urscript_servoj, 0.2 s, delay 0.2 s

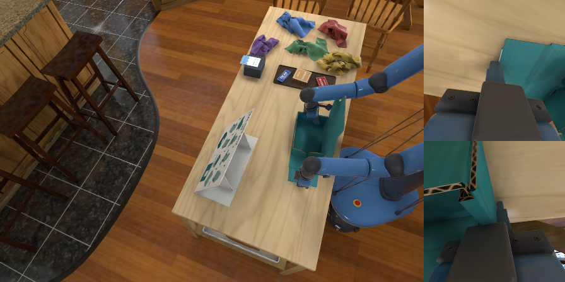R joints -12 25 57 6 -108 14, 467 -112 24, -44 0 -90, -3 -100 1, 14. L joints 7 16 73 -1 -89 -10, 531 278 14, 1 1 -100, -5 -100 -1, 0. Torso joints 670. Base. Camera 770 806 1296, 17 -47 -87, -97 -22 -7
servoj([-0.2076, 0.4385, 1.0023, 0.0978, -1.8883, 0.2513]) # right
rq_move(217) # right
servoj([0.1291, 0.2868, 1.2729, -0.0133, -1.5535, -0.1767]) # left
rq_move(255) # left
set_torso([0.670])
set_base([0.000, 0.000, 0.0000])

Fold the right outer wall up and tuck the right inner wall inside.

servoj([-0.2132, 0.4926, 0.8701, 0.0960, -1.8730, 0.2431]) # right
rq_move(225) # right
servoj([0.1214, 0.2887, 1.3020, -0.0009, -1.5890, -0.1744]) # left
set_base([0.000, 0.000, -0.0009])
